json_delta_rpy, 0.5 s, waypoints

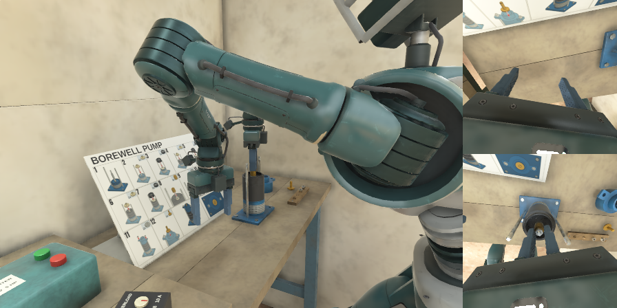R 445 -149 169, 1 -1 -100, 36 -93 2, 18. L 439 94 100, 1 -1 -100, -39 -92 0, 82. Base. Camera 37 639 410, 52 -83 -22, -85 -52 -3

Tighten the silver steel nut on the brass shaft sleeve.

{"right": {"position": {"x": 0.1, "y": 0.2, "z": 0.2}, "rotation": {"roll": -0.1, "pitch": -0.3, "yaw": -6.6}, "grip": 0.00}, "left": {"position": {"x": 0.1, "y": -0.1, "z": -0.2}, "rotation": {"roll": 0.2, "pitch": -0.2, "yaw": -0.1}}, "base": {"forward": -0.3, "left": -0.1, "turn_left": 0.0}}
